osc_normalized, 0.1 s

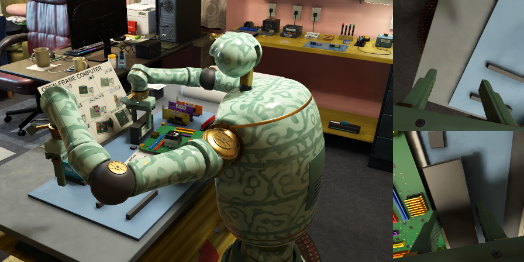R 602 -133 890, 0 -1 -100, 99 16 -1, 49. L 442 421 1003, 0 0 -100, 17 -99 0, 63. Base. Camera -293 1085 1595, 42 -80 -44, -88 -47 2

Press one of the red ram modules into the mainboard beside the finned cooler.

[-0.002, -0.003, 0.059, 0.000, 0.000, 0.000, 0.11, 0.000, 0.000, 0.000, 0.000, 0.000, 0.000, -0.15, 0.000, 0.000, 0.000]
